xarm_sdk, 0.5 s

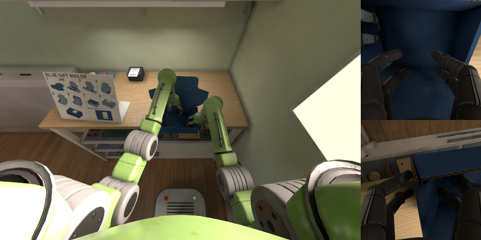R 513 -99 890, 18 20 -96, 7 97 21, 46, tips 19 -21 147, 18 41 147, -18 39 146, -18 -21 146. L 569 47 953, 1 -5 -100, 1 100 -5, 48, tips 18 24 147, 18 -40 146, -18 -25 146, -18 39 146. Base. Head 0 55. Camera 104 -1 1537, 57 0 -82, 0 -100 0
right.set_servo_cartesian([513.1, -98.8, 889.7, 167.6, 9.5, 173.6])
right.set_gripper_position(309)
right.move_thumb(18.5, -20.7, 147.0)
right.move_index(18.4, 41.1, 147.0)
right.move_middle(-18.4, 38.9, 146.4)
right.move_ring(-18.4, -21.0, 146.4)
left.set_servo_cartesian([568.6, 47.1, 953.0, -177.0, 0.5, 179.4])
left.set_gripper_position(326)
left.move_thumb(18.4, 24.5, 146.7)
left.move_index(18.4, -39.9, 146.2)
left.move_middle(-18.4, -25.5, 146.4)
left.move_ring(-18.4, 38.9, 146.3)
base.move(0.0, 0.0, 0.0)
head.move(0.0, 55.1)

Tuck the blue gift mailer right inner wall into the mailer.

right.set_servo_cartesian([513.8, -98.5, 888.5, 167.7, 9.3, 173.6])
right.set_gripper_position(201)
right.move_thumb(18.5, -10.2, 142.8)
right.move_index(18.4, 25.4, 143.7)
right.move_middle(-18.4, 23.5, 143.4)
right.move_ring(-18.4, -4.5, 140.8)
left.set_servo_cartesian([574.5, -21.7, 978.6, -157.6, 1.0, 178.6])
left.set_gripper_position(265)
left.move_thumb(18.4, 14.8, 146.7)
left.move_index(18.4, -39.8, 146.3)
left.move_middle(-18.4, -16.2, 146.4)
left.move_ring(-18.4, 39.0, 146.2)
base.move(-0.1, 0.0, 0.0)
